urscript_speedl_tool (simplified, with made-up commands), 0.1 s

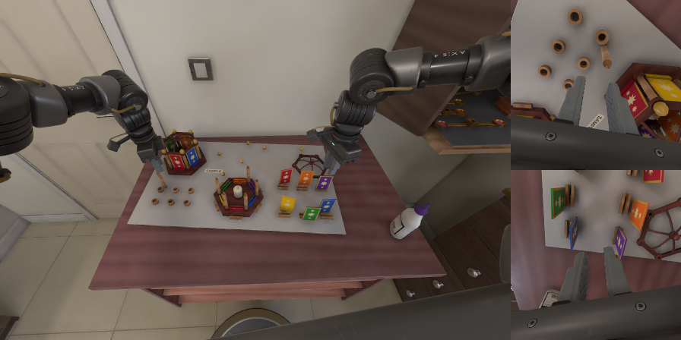R 230 459 412, 0 100 0, -31 0 95, 20. L -341 519 477, 0 100 0, -33 0 94, 26. Base. Camera 663, 0 75 66, 100 0 0

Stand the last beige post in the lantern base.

right: speedl(in_tool([0.000, 0.000, 0.000, 0.00, 0.00, 0.00]), a=5)
right: rq_move(208)
left: speedl(in_tool([0.040, 0.027, 0.010, 0.00, 0.00, 0.00]), a=5)
left: rq_move(194)
set_base([0.000, 0.000, 0.00])
